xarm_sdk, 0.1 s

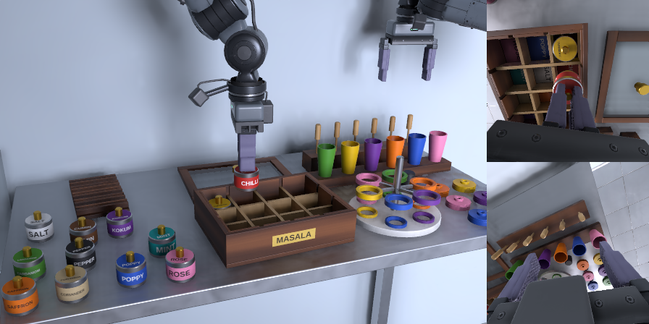R 377 -5 217, 0 0 -100, 0 -100 0, 94. L 102 388 120, 0 0 -100, 100 3 0, 12. Base. Camera -786 469 479, 92 -8 -37, -8 -100 0
right.set_servo_cartesian([377.1, -5.1, 217.0, 180.0, 0.0, 0.0])
right.set_gripper_position(850)
left.set_servo_cartesian([101.9, 388.3, 120.1, 179.8, 0.2, 91.6])
left.set_gripper_position(104)
base.move(0.0, 0.0, 0.0)

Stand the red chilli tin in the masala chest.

right.set_servo_cartesian([377.0, -5.0, 217.0, 180.0, 0.0, 0.0])
left.set_servo_cartesian([102.0, 388.8, 99.1, 179.8, 0.2, 91.5])
left.set_gripper_position(0)
base.move(-0.2, -0.1, 0.0)
